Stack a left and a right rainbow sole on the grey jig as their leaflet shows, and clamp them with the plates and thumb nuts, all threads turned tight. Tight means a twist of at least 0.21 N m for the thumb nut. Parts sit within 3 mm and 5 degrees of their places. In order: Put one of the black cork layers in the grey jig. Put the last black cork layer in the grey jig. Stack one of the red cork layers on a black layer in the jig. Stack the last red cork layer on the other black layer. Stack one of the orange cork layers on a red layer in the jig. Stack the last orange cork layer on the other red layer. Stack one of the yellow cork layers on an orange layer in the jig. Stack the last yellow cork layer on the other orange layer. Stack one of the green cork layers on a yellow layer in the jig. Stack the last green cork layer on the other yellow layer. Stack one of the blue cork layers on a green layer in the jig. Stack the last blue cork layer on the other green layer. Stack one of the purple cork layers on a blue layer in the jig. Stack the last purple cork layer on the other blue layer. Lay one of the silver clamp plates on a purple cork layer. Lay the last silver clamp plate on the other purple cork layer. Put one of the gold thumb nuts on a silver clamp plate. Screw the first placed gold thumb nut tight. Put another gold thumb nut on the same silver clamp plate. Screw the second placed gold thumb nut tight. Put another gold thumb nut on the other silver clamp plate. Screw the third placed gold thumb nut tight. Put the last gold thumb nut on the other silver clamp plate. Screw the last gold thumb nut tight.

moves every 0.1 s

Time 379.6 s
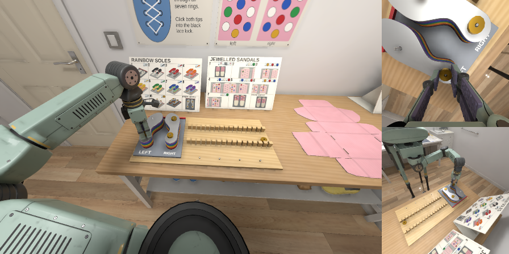C545 R451602343499600500535500406025e415557262 E503545

R503501500500559500500
R503501500500558499500e501496500
R502501500499557499500
R502501500499558500500e500503503
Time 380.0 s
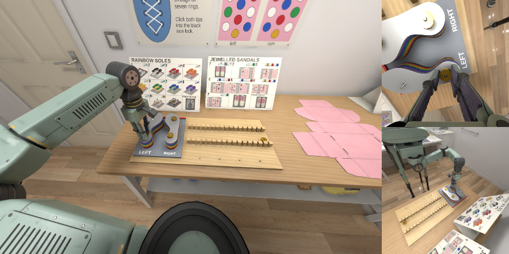C545 R451602343500600500454500411025e415557262 E503545

R502501500499558500500e500499499
R502501499500558500500
R502501499500557500500
R502501499499557500500e497516505
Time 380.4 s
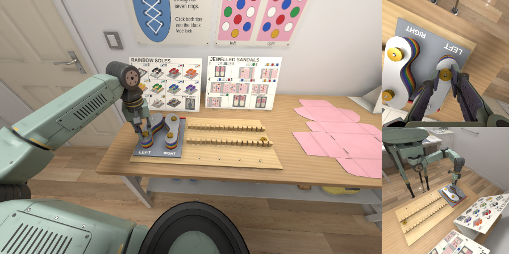C545 R452602343499600501403500476025e415560262 E503545

R501501500499553500500
R501501500499534500500
hold
hold
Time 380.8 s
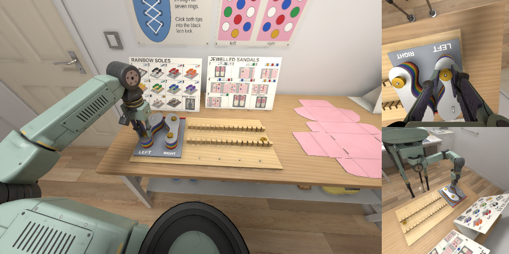C545 R452602343500600500403499525025e414564264 E503545

hold
R500500500500499499510
R500499500500493499509e501492497
R500499500500474500500e505472492
